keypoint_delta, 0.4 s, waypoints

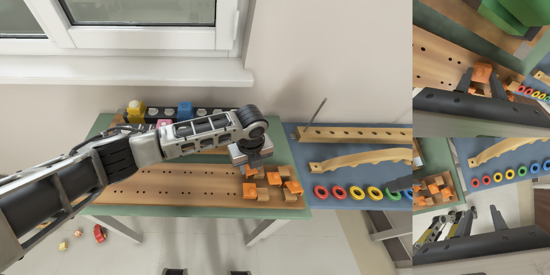R 397 334 142, 1 98 17, 100 -1 -2, 40. L 135 488 268, 19 98 0, 96 -18 23, 38. Base. Head 2 52. Camera 540, 0 78 62, 100 0 0

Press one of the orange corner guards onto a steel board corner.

R500500500 L492465501489503500509499503 B500500500
